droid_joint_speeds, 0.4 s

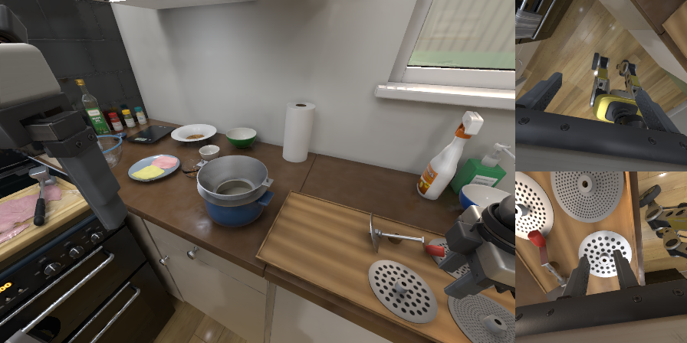R joints 114 96 -110 139 -92 93 -18, 276 -345 1021, 6 -2 -100, -87 49 -6, 36. L joints 143 53 -95 126 -42 101 -104, 249 177 1233, 0 0 -100, 0 -100 0, 110. Torso joints 463. Base. Camera 128 -4 1354, 82 -4 -57, -4 -100 0

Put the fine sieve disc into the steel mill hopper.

[0.04, 0.67, -0.08, -0.27, -0.17, 0.16, -0.93, 0.67, 0.00, 0.00, 0.00, 0.00, 0.00, 0.00, 0.00, 0.00, 0.001, 0.000, 0.000, 0.000]
